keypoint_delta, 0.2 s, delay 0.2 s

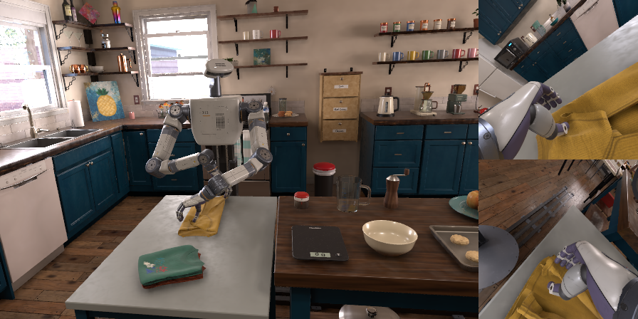R -129 642 1640, -21 98 1, 98 21 -5, 42, tips 15 19 124, 21 75 125, 4 76 125, -13 76 121, -28 77 110. L -259 644 1355, -24 97 1, 97 24 -4, 42, tips 15 -18 125, 21 -75 126, 4 -75 126, -12 -75 121, -28 -78 109. Base. Camera 1481, -1 27 96, 100 4 0

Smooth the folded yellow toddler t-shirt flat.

R488499501504500500495498500t500500500i500500500m500500500r500500500l500499500 L489501501501500499501500499t500499500i500501500r500500500l500500500
